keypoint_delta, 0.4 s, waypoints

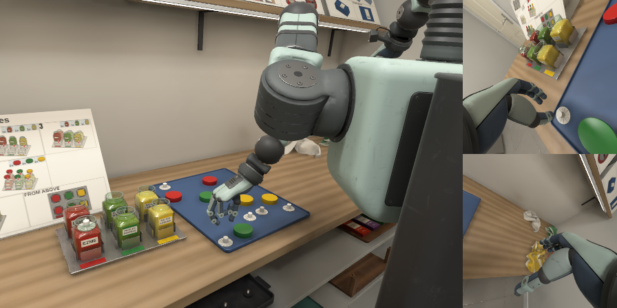R 399 89 908, 0 100 0, -4 0 100, 81, tips 13 -10 103, 18 89 104, 3 90 105, -11 90 102. L 11 411 695, 0 100 -2, 93 1 36, 25, tips 13 -21 105, 20 -58 105, 6 -58 106, -9 -34 55. Base. Camera 485, 2 33 94, 100 -7 0

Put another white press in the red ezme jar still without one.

R500500499501500501501500501 L507507498506500501499500496t500500499i500500500r500500500 B500500500
